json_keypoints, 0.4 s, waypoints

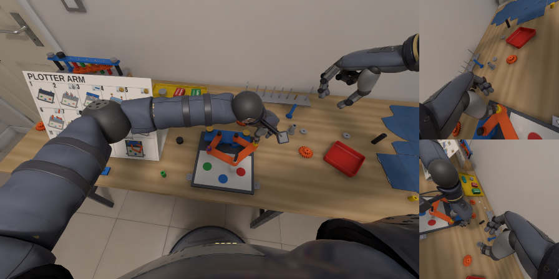R 390 -350 1109, 0 -1 -100, 91 42 0, 30, tips 16 24 124, 24 69 126, 7 70 125, -10 40 66, -22 39 59. L 428 -233 911, 0 0 -100, -49 87 0, 28, tips 15 -26 125, 24 -69 126, 6 -69 126, -10 -40 66, -21 -39 59. Base. Camera 121 -10 1392, 55 -8 -83, -14 -99 0
{"right": {"points": [390.2, -348.6, 1228.9, 367.5, -360.1, 1109.0, 412.8, -339.0, 1108.9], "thumb": [15.5, 24.3, 124.3], "index": [24.1, 69.1, 125.5], "middle": [6.8, 69.6, 125.2], "ring": [-10.0, 40.4, 65.8], "little": [-21.6, 39.0, 59.5]}, "left": {"points": [428.6, -232.8, 1031.3, 416.4, -212.2, 911.3, 440.1, -254.0, 911.3], "thumb": [14.8, -25.7, 124.8], "index": [23.6, -68.6, 125.6], "middle": [6.3, -69.0, 125.9], "ring": [-10.0, -40.2, 65.8], "little": [-21.4, -38.9, 59.4]}, "base": [0.0, 0.0, 0.000]}

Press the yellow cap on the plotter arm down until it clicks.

{"right": {"points": [390.1, -348.3, 1229.1, 367.3, -359.9, 1109.2, 412.8, -338.7, 1109.0], "thumb": [15.6, 24.4, 124.3], "middle": [7.0, 69.4, 125.2], "ring": [-10.1, 40.4, 65.9], "little": [-21.2, 38.8, 59.5]}, "left": {"points": [428.8, -232.6, 1019.6, 416.5, -211.5, 899.6, 440.6, -254.1, 899.6], "thumb": [14.7, -25.1, 124.8], "index": [23.7, -68.4, 125.6], "middle": [6.2, -69.1, 125.9], "ring": [-10.0, -40.2, 65.6], "little": [-20.7, -39.0, 58.9]}, "base": [0.0, 0.0, -0.001]}
